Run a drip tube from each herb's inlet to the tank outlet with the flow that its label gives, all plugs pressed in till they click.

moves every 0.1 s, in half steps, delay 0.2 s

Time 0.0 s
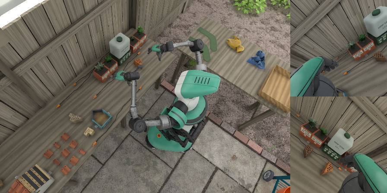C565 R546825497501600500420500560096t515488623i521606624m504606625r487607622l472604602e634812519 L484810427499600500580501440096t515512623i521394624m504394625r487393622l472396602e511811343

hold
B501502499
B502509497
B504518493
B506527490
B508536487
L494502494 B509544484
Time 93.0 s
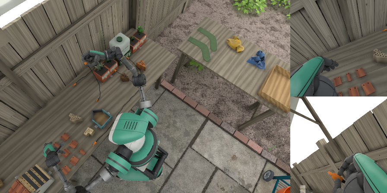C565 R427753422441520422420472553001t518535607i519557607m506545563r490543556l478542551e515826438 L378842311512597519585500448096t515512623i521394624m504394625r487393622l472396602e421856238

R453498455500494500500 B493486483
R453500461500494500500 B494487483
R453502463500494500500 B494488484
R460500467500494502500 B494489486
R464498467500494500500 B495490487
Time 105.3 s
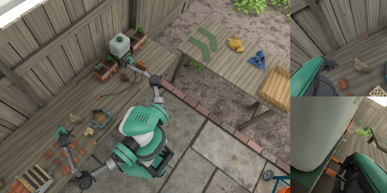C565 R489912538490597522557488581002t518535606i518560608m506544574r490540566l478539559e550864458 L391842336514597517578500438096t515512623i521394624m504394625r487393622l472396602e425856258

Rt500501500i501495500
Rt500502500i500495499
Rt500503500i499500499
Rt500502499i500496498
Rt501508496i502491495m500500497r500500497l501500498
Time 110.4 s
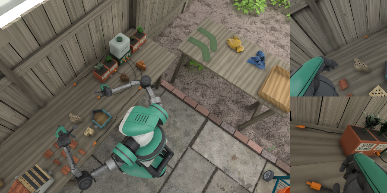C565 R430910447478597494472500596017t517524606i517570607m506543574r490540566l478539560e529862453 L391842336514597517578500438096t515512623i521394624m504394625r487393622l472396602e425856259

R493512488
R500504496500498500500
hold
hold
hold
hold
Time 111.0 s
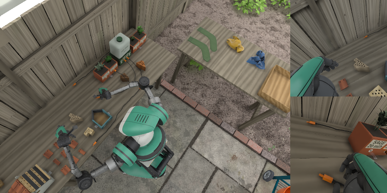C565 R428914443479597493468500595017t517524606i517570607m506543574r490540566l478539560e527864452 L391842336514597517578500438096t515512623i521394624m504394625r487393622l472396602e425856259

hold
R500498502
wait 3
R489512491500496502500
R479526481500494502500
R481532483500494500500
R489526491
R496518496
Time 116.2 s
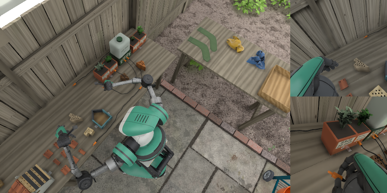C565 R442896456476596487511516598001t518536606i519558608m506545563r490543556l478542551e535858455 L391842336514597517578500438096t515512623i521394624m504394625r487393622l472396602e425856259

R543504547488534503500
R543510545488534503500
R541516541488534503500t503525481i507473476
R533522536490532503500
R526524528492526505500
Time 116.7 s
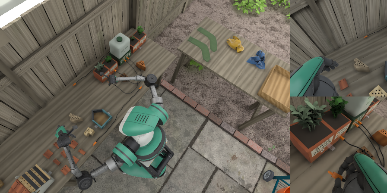C565 R453896468468594485541528587001t518536606i519558608m506545563r490543556l478542551e543860457 L391842336514597517578500438096t515512623i521394624m504394625r487393622l472396602e425856258

R520520521494518502500
R513516513496512502500
R506508506498508500500
hold
R500498500500500500500
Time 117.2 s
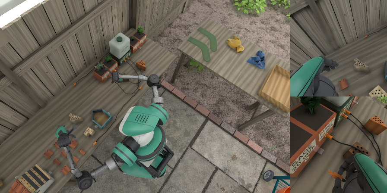C565 R459902474463592486555534576001t518536606i518558608m506545563r490543556l478542551e546862457 L391842336514597517578500438096t515512623i521394624m504394625r487393622l472396602e425856259

R500498500
R498500502
R487506509e492494499
R475512518
R466516527500498502500
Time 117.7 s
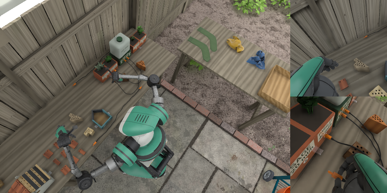C565 R458902475463592486556534576001t518536606i518558608m506545563r490543556l478542551e546862457 L391842336514597517578500438096t515512623i521394624m504394625r487393622l472396602e425856259

R460522529
R462530529
R468534524502500502500
R475528520
R479518516
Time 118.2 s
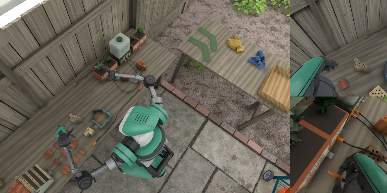C565 R449909482462592486555534576001t518536606i518558608m506545563r490543556l478542551e537863456 L391842336514597517578500438096t515512623i521394624m504394625r487393622l472396602e425856259

R485508511
R488502507
R492498507t502525482
R492498505
R492498505
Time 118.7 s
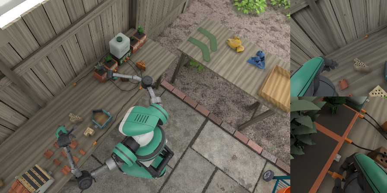C565 R445911485462591486554534577001t518536606i518558608m506545563r490543556l478542551e532864454 L391842336514597517578500438096t515512623i521394624m504394625r487393622l472396602e425856259

R494500504
R496500504
hold
hold
hold
R496498504
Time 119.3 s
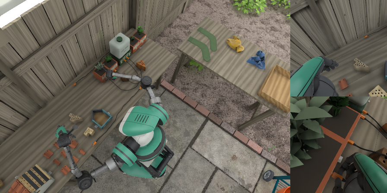C565 R444912486462591487555534577001t518536606i518558608m506545563r490543556l478542551e531864454 L391842336514597517578500438096t515512623i521394624m504394625r487393622l472396602e425856259

R492498507
R488498507
R488500507
R490500505
hold
Rt504524483i507472474
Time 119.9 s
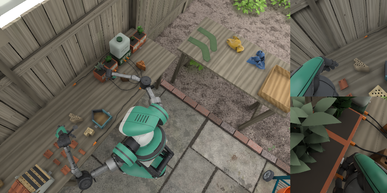C565 R443911487462591486555534577000t516536605i518559608m506545563r490543556l478542551e529864453 L391842336514597517578500438096t515512623i521394624m504394625r487393622l472396602e425856259

hold
hold
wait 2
R498498500t503519489i505477482
R500498498t501507497i502491495
Rt500499500i500501500
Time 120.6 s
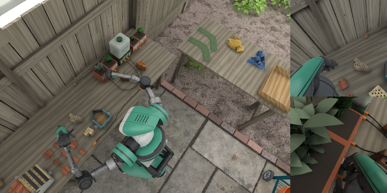C565 R442911487462591487555534577001t517536605i518558608m506545563r490543556l478542551e529864453 L391842336514597517578500438096t515512623i521394624m504394625r487393622l472396602e425856259

Rt500499500
R504500494t499498500i499502500
R509502491t500497500i500502500
R517502489t500496500i500504500
R521502486i500504500
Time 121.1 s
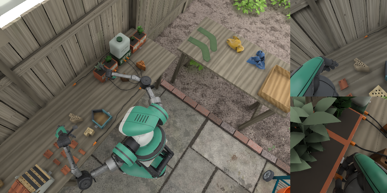C565 R443912486462591487554534577004t516534606i518561609m506545563r490543556l478542551e531864454 L391842336514597517578500438096t515512623i521394624m504394625r487393622l472396602e425856259

R517502489i499502499m500499504r500500503l501498503
R510502493m500500506r500499503l500499503
Rt501500501m500500506r500498507l500499503
Rm500500506r500499504l501499506
Rt501500501m500499505
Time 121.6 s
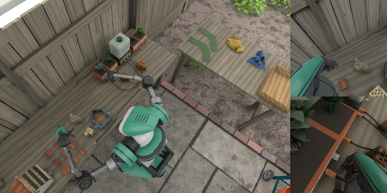C565 R446912484462591487554534577008t517531606i518564608m506545568r490541559l478541553e535865455 L391842336514597517578500438096t515512623i521394624m504394625r487393622l472396602e425856259

Ri500499500m500499504r500500502l501499504
Rt500502500i500497500m500500503r500499504l500499502
Rt500505500i501495500
Rt500504500i501495500m500500501
Rt500503500i501495500
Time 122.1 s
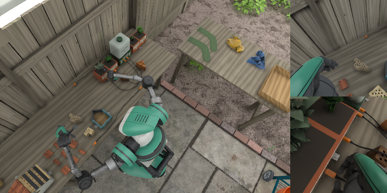C565 R446912484462591486554534577005t517533606i518562608m506544574r490540565l478539559e535865455 L391842336514597517578500438096t515512623i521394624m504394625r487393622l472396602e425856259

Ri500495500
Rt500501500i500495500
Rt500502500i500495500
Rt500503500i501495500
Rt500499499i500499499
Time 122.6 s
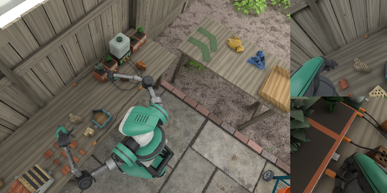C565 R446912484462591486554534577000t517536607i519555608m506543574r490540566l478539559e535865455 L391842336514597517578500438096t515512623i521394624m504394625r487393622l472396602e425856259

Rt501504498i501495497m500500499r500500499l501500499
Rt501504497m500500498r500501498l501501498
Rm500500497
Ri501495498m500500497r500501498l500501498
Rr500500498
hold
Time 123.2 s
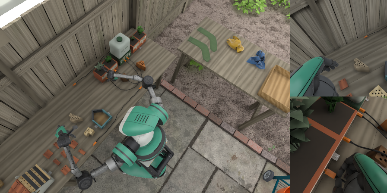C565 R447912484462591486554534577000t518537606i519553608m506543571r490541564l479540557e535865455 L391842336514597517578500438096t515512623i521394624m504394625r487393622l472396602e425856259

R500498500
R498496502
R496494504
R488492507
R481492509t501506498i501495497m500500499l500500499
R477494510t501506497i501493496m500500498r500501499
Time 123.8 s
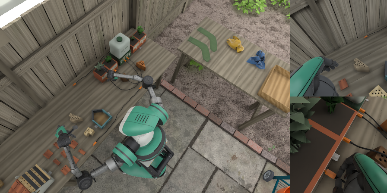C565 R446912485462591486554534577000t517536606i519553609m506543570r490541562l479540557e534864455 L391842336514597517578500438096t515512623i521394624m504394625r487393622l472396602e425856259

R475492512
Rt502507497i502491495m500500498r500501498l501500499
R482496507
Rt502508496i502490493r500500498l500500498
Rt502509496i502489493m500501499
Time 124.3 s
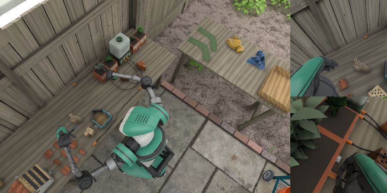C565 R445911486463592486555534576000t517538606i519555610m507543568r490541561l479540555e531864454 L392842336514597517578500438096t515512623i521394624m504394625r487393622l472396602e425856259

R482496505t502508495
R492496499t501503498i501494495m500500501r500500501l501500501
R499496492t500494499i499506497m500499504r500500503l501499504
R503496490t500487501i498513498m500499507r500500504
R505494490t500485503i499514499m500500502r500500504
R515484489t500490502i499511500m500500502r500500502l500500502
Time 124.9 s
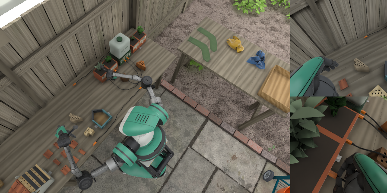C565 R444911485462591487555534577000t517537605i518558608m507543570r490541562l479539556e532864455 L391842337514597517578500438096t515512623i521394624m504394625r487393622l472396602e425856259

R523472484t500496500i500504500m500500502r500500502l500500502
R525452484
R523434484t500500499i500499500r500499501
R521422484r500499501
R521420484
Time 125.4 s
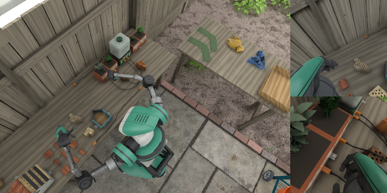C565 R449903481461591487554534577017t517524607i517570608m507543574r490541565l479539559e537861456 L391842336514597517578500438096t515512623i521394624m504394625r487393622l472396602e425856259

R517428487
R513440491
R510456493
R508470495
R504484496
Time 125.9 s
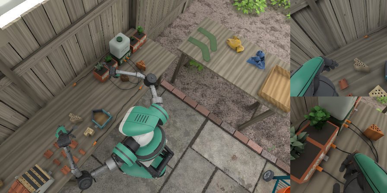C565 R453885478461591487554534577017t517524606i517570608m507543574r490540566l479539559e539855456 L391842336514597517578500438096t515512623i521394624m504394625r487393622l472396602e425856259

hold
hold
hold
B500499503
B500497511
B499493523
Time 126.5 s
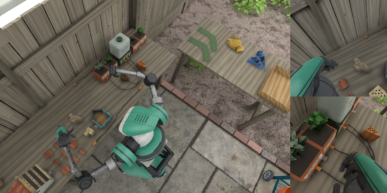C565 R454882477462591486554534577017t517524606i517570608m507543574r490540566l479539559e539854456 L391842336514597517578500438096t515512623i521394624m504394625r487393622l472396602e425856258

B498489536
B498485548
B499482558
B499480566
R500500502 B498478572
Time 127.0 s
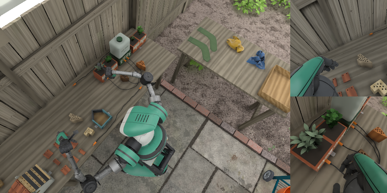C565 R440882469464591482545534583017t517524606i517570608m507543574r490540566l479539559e525854459 L395842322512597519585500448096t515512623i521394624m504394625r487393622l472396602e440856248

B498477576
B498476578
B498476579
B498476577
B499478573
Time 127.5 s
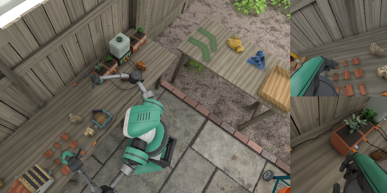C565 R413882447470591473521534592017t517524606i517570608m507543574r490540566l479539559e497854459 L409842292506597522596500473096t515512623i521394624m504394625r487393622l472396602e474856233

B499480566
B499482558
B498485548
B498489537
B499493525
